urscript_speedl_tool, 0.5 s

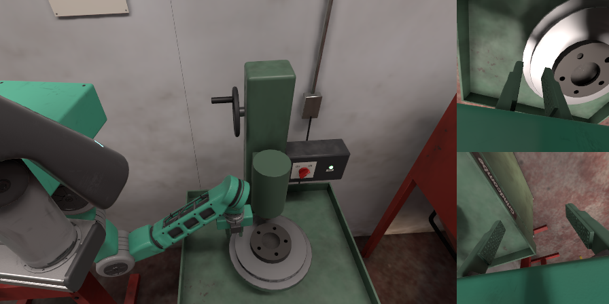R 35 853 117, 0 100 0, -12 0 -99, 104. L -9 852 500, -1 100 4, 99 0 13, 31. Base. Camera 1034, -2 68 73, 100 3 0

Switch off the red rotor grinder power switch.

speedl(in_tool([0.000, 0.000, 0.000, 0.00, 0.00, 0.00]), a=5) # right
rq_move(0) # right
speedl(in_tool([-0.068, 0.122, -0.002, 0.25, 0.66, 1.42]), a=5) # left
rq_move(180) # left
set_base([0.000, 0.000, 0.000])
